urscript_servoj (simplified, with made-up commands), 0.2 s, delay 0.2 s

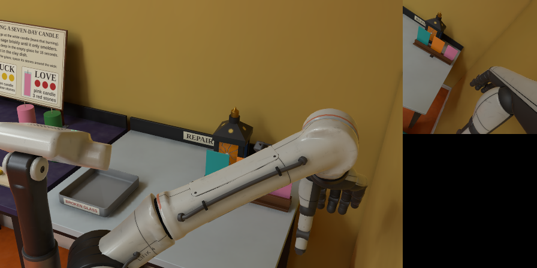R joints 47 -24 89 -8 107 -76, 361 -161 1117, 0 0 -100, 100 0 0, 136, tips 21 -15 175, 30 148 177, 6 149 178, -18 150 173, -40 147 146. Torso joints 241. Base. Camera -365 -293 1667, 77 44 -45, 51 -86 4
servoj([0.8284, -0.4201, 1.5583, -0.1323, 1.8627, -1.3256])
rq_move(0)
set_thumb([0.021, -0.015, 0.175])
set_index([0.030, 0.148, 0.177])
set_middle([0.006, 0.149, 0.178])
set_ring([-0.018, 0.150, 0.173])
set_little([-0.040, 0.147, 0.146])
set_torso([0.241])
set_base([0.000, 0.000, 0.0000])

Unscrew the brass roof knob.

servoj([0.8262, -0.4243, 1.5717, -0.1270, 1.8497, -1.3218])
set_torso([0.279])
